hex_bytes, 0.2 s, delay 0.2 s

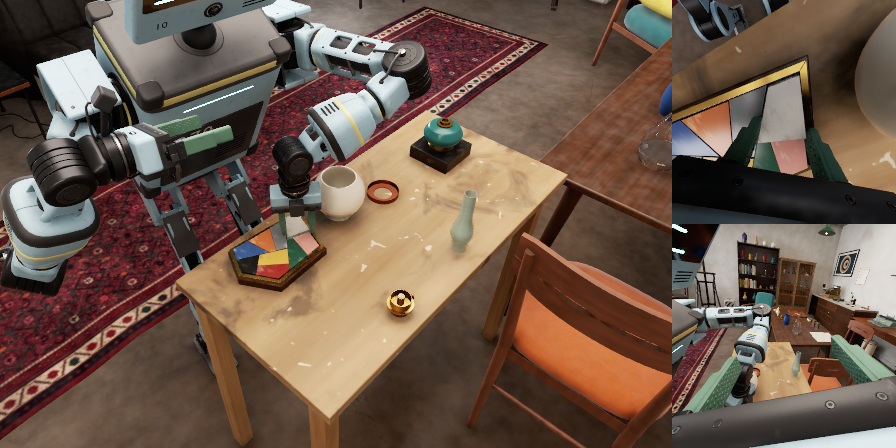R -194 465 684, 81 7 59, 57 -34 -75, 110. L -91 901 912, 0 100 0, 99 0 13, 54. Base. Camera 1725, 0 70 72, 100 0 0

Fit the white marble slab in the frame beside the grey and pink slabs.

8008008008008008000008007F87FF800800800604800800800
